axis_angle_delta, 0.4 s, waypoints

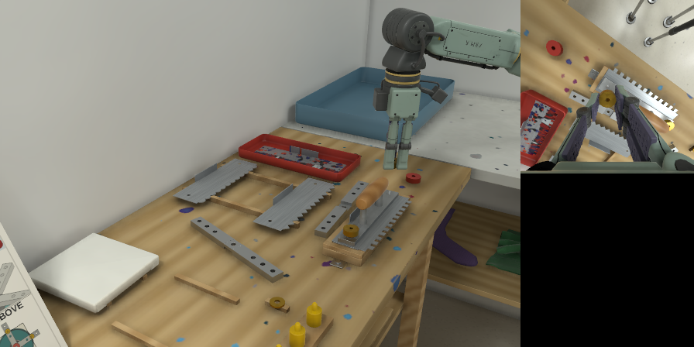R 589 11 937, 0 -1 -100, -72 69 0, 25. Base. Camera 67 890 1366, 65 -63 -43, -70 -71 0

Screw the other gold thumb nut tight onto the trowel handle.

position: 0.1 0.0 -0.5; rotation: 0.62 0.65 -0.44 0.2; gripper: 0.0
base: 0.0 0.0 0.0
